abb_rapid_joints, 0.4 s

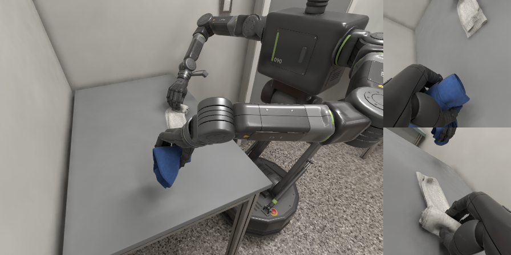R joints 17 85 -48 118 111 -3 -44, 404 -290 205, 32 25 -92, 72 57 40, 8, tips 17 43 120, 21 66 126, 4 65 125, -12 62 122, -28 62 109. L joints 85 24 -78 57 107 -63 -74, 633 81 302, 31 -2 -95, 8 100 0, 16, tips 15 -32 124, 21 -63 125, 4 -63 125, -12 -58 122, -27 -60 110. Torso joints 278. Base. Camera 793 405 707, -43 -65 -62, -83 56 0
T_ROB_R: MoveAbsJ [17.5,85.3,-48.2,117.9,111.2,-3.3,-43.9], vmax, fine, tool0;
T_ROB_R: g_MoveTo 7.9;
T_ROB_R: Set_thumb [16.7,42.8,119.8];
T_ROB_R: Set_index [21.1,66.3,125.6];
T_ROB_R: Set_middle [4.4,65.2,125.1];
T_ROB_R: Set_ring [-12.5,62.2,122.4];
T_ROB_R: Set_little [-27.7,62.2,108.8];
T_ROB_L: MoveAbsJ [84.6,23.6,-78.1,57.4,106.7,-62.5,-74.1], vmax, fine, tool0;
T_ROB_L: g_MoveTo 15.9;
T_ROB_L: Set_thumb [15.1,-32.0,124.1];
T_ROB_L: Set_index [21.4,-62.8,125.1];
T_ROB_L: Set_middle [3.9,-62.9,125.1];
T_ROB_L: Set_ring [-12.5,-58.3,122.1];
T_ROB_L: Set_little [-27.3,-59.5,109.7];
Set_torso [277.8];
Set_base [0.0,0.0,0.0];

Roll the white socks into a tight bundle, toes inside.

T_ROB_R: MoveAbsJ [-16.1,72.8,-11.4,114.0,139.9,-10.2,-82.5], vmax, fine, tool0;
T_ROB_R: g_MoveTo 0.0;
T_ROB_R: Set_thumb [20.5,72.4,102.8];
T_ROB_R: Set_index [19.9,38.8,115.2];
T_ROB_R: Set_middle [4.3,51.7,119.8];
T_ROB_R: Set_ring [-12.6,57.9,121.6];
T_ROB_R: Set_little [-27.7,60.0,108.8];
T_ROB_L: MoveAbsJ [84.0,23.3,-78.8,56.5,107.3,-61.9,-74.9], vmax, fine, tool0;
T_ROB_L: g_MoveTo 14.7;
T_ROB_L: Set_thumb [14.9,-32.8,124.0];
T_ROB_L: Set_index [21.4,-62.4,125.0];
T_ROB_L: Set_middle [3.9,-62.7,125.1];
T_ROB_L: Set_ring [-12.4,-58.7,122.0];
T_ROB_L: Set_little [-27.1,-60.2,109.6];
Set_torso [285.3];
